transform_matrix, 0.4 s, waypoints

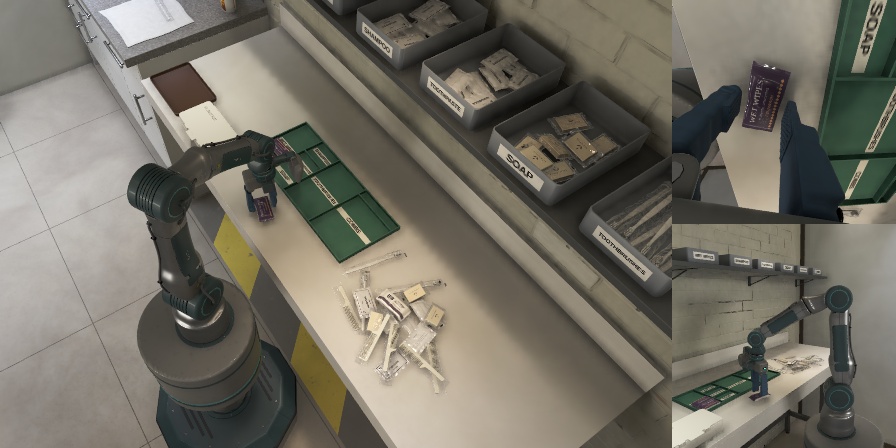R 363 162 35, 7 -1 -100, 96 -26 7, 52. Base. Camera -61 -843 1422, 32 49 -81, 84 -55 0
matrix: 0.264 0.962 0.069 0.363 0.964 -0.264 -0.014 0.162 0.005 0.070 -0.998 0.035; gripper: 0.052
base: 0.000 0.000 0.000

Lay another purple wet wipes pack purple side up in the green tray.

matrix: 0.268 0.961 0.073 0.364 0.963 -0.268 -0.017 0.163 0.004 0.075 -0.997 0.014; gripper: 0.024
